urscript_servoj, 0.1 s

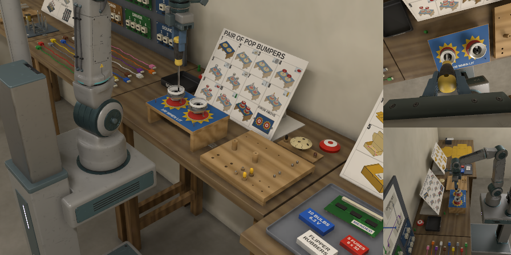R joints -13 -2 -2 107 1 76 20, 423 70 269, -3 1 -100, -17 -99 -1, 31. Torso joints 510. Base. Camera -474 -1010 821, 56 63 -53, 75 -66 1
servoj([-0.2182, -0.0266, -0.0365, 1.8728, 0.0141, 1.3187, 0.3478])
rq_move(183)
set_torso([0.510])
set_base([0.000, 0.000, 0.0000])

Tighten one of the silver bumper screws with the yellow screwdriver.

servoj([-0.2280, -0.0200, -0.0360, 1.8662, 0.0008, 1.3231, -0.1443])
rq_move(205)
set_base([0.000, 0.000, 0.0003])
